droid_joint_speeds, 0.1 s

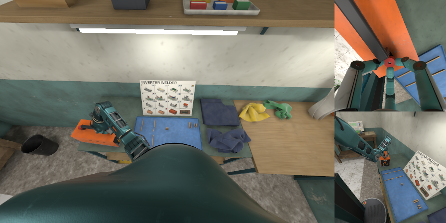R joints -55 32 77 37 -92 119, 307 444 149, -1 0 -100, 55 -83 0, 18, tips 0 -23 152, 18 10 151, -8 4 148. Torso joints 783. Base. Camera 98 13 844, 53 10 -84, 19 -98 0

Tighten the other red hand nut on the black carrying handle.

[0.10, 0.41, -0.74, 0.39, -0.79, -1.47, 0.86, 0.000, -0.010, 0.001, 0.000, 0.000, 0.000, 0.000, 0.000, 0.000, 0.000, 0.000, 0.000, 0.00]
